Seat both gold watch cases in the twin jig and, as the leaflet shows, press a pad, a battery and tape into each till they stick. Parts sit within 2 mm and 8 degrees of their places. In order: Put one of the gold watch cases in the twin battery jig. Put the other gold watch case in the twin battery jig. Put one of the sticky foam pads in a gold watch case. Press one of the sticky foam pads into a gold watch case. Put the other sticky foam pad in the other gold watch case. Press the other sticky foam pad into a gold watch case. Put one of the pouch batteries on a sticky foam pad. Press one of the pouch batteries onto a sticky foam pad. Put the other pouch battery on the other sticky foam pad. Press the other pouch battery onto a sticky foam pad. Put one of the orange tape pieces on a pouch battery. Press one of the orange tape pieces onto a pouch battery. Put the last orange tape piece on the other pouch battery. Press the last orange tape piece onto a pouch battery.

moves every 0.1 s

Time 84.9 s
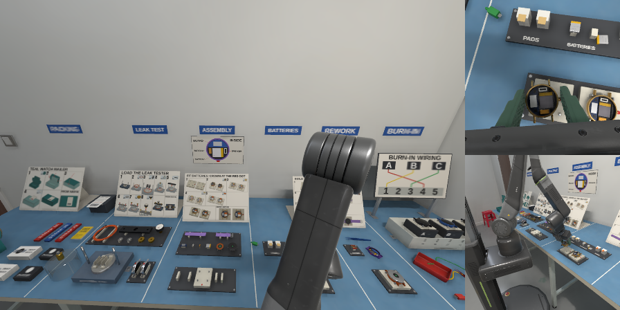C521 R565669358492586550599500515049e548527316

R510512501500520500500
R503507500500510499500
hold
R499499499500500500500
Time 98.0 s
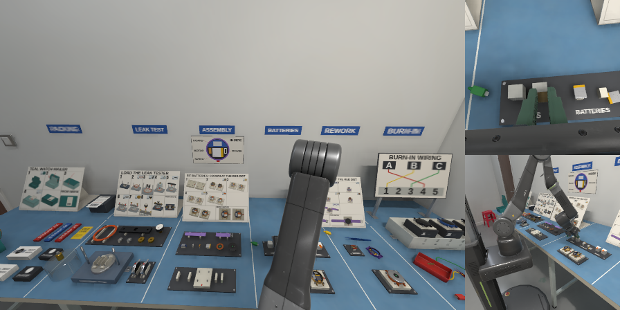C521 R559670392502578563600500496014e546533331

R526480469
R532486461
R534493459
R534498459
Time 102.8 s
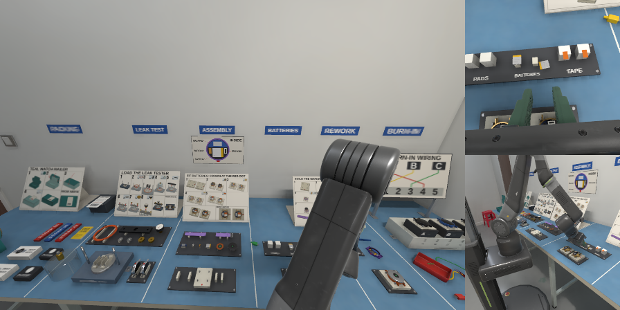C521 R587664370502577564600500496028e558530315

R478501540502500500500
R478504540502500500500
R479511538
R481518533502500500500
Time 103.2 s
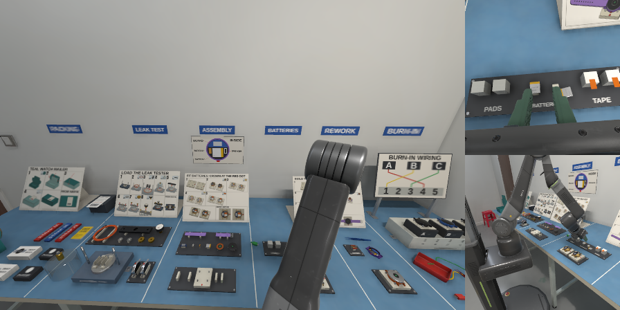C521 R577667389503575566600500496028e554533325

R487520522
R494517511
R498510502
R499503499
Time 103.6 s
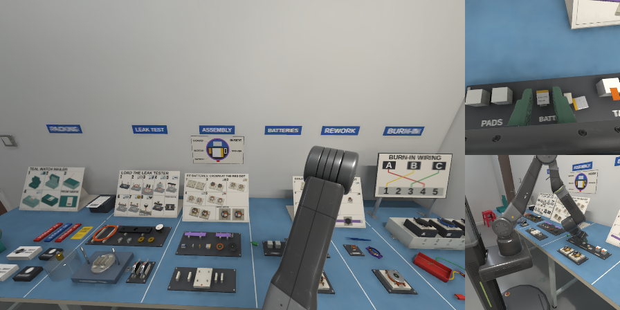C521 R574674393503575567600500496028e557539332

hold
hold
R499504499
R499507499
R499507499
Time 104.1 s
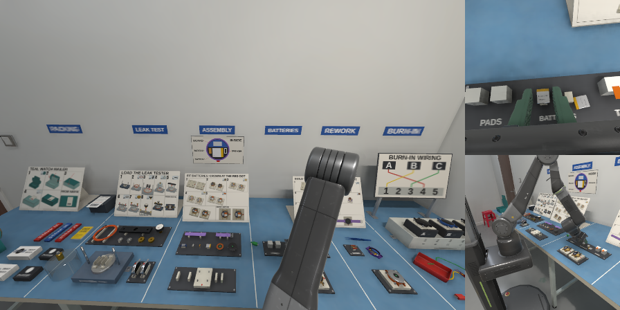C521 R574675393503574567600500496028e559540333

R499504500
hold
hold
R500499499500500500486
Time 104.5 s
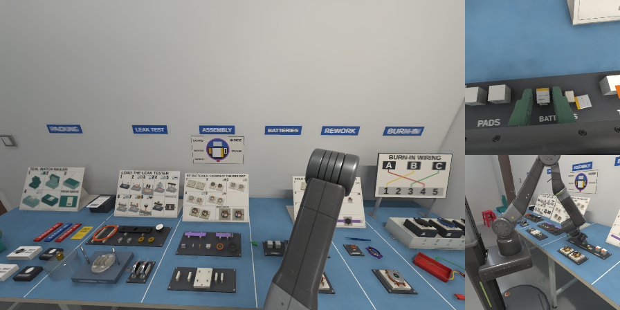C521 R574677393503574567600500496028e560541334

hold
hold
hold
hold
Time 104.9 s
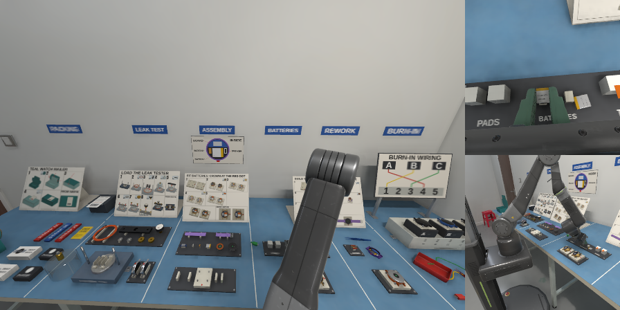C521 R574677393503574567600500496018e560541334

hold
hold
R499499499501500500495
hold
hold
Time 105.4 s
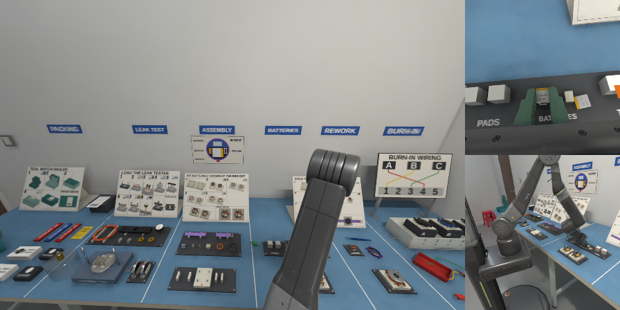C521 R574676393503574567600500496017e560541334

hold
R498490497498500500500
R498481491496500500500
R496474477494500499500
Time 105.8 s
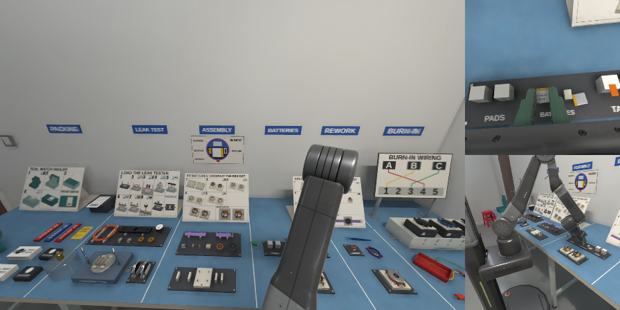C521 R573671390502576564600500496017e556537331

R494474462493500500500
R493481452492500500500
R492492448491500500500
R492502446491500500500
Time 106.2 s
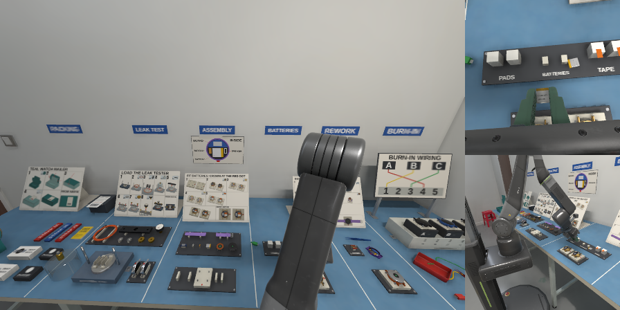C521 R571665371502583555600500496017e547527319

R492508448491500500500
R494514462493500500500
R496517478495500500500
R498512490497500500500
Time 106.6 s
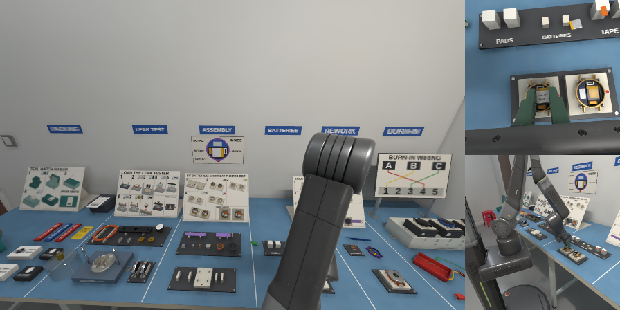C521 R569671357502588548600500496017e548527316

hold
hold
hold
R500504500
R500507499
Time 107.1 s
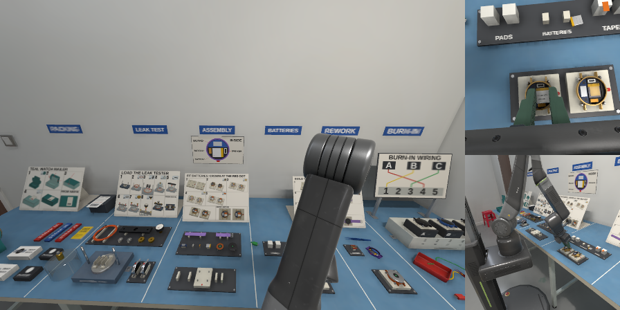C521 R569672356502588547600500496017e550528317

R500507499
R499504500
hold
R499500501500500500510
